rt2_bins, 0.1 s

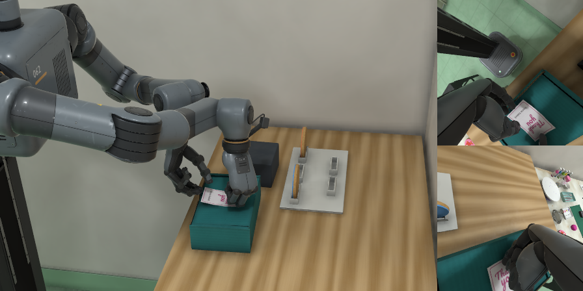R 509 72 873, -35 29 -89, 48 -76 -43, 0, tips 23 44 80, 23 43 122, 6 44 75, -13 40 67. L 423 84 901, 72 -28 -64, 68 7 73, 22, tips 17 -28 124, 25 -67 124, 6 -66 123, -13 -40 66. Base. Camera 726 -1244 1781, -16 85 -50, 99 16 -4

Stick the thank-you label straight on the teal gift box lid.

0 128 128 128 128 128 128 255 128 128 128 128 129 128 128 128 128 128 128 128 121 131 129 132 128 125 196 128 128 128 128 128 128 128 128 128 128 128 128 128 128 128
